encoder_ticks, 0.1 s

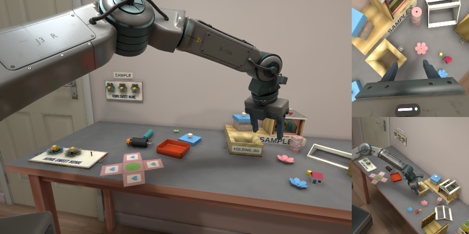R joints 51 58 -44 62 51 52 149, 306 -706 106, 17 -38 -91, -92 -40 0, 69. Torso joints 382. Base. Camera -142 -286 294, 94 -23 -26, -23 -97 2
2627,2705,1544,2754,2627,2637,3747,69,382,0,0,2048

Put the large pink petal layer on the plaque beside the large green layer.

2716,2800,1539,2551,2626,2697,3827,69,382,0,0,2048
